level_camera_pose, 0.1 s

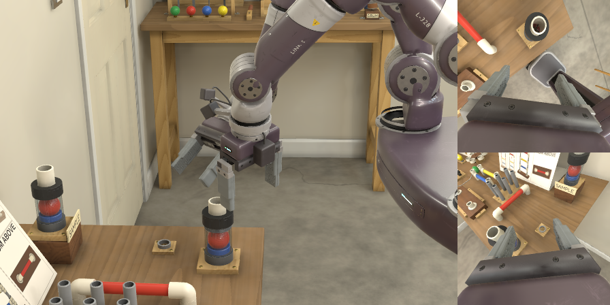R -84 632 1373, -61 57 -56, -67 1 74, 76. L 26 590 1207, 0 98 20, 77 -12 63, 94. Camera 789, -1 40 92, 100 2 0
R479658593439557444433501574076 L507648552500598520577488563094

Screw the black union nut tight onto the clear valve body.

R467658602439557445434501575076 L499651562500599511578493562094
